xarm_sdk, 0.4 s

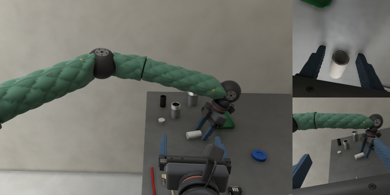R 612 -144 294, 60 80 -7, 80 -60 2, 110. L 915 91 20, -40 14 -91, -34 -94 0, 54. Camera 312 -429 658, 45 72 -52, 85 -53 0
right.set_servo_cartesian([612.0, -144.1, 294.3, 160.8, -85.7, 72.5])
right.set_gripper_position(850)
left.set_servo_cartesian([914.7, 90.7, 19.9, 180.0, 24.9, -19.7])
left.set_gripper_position(419)

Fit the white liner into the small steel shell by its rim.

right.set_servo_cartesian([611.9, -144.6, 294.3, 160.0, -85.7, 73.2])
left.set_servo_cartesian([914.5, 90.5, 18.2, 180.1, 24.9, -19.8])
left.set_gripper_position(110)
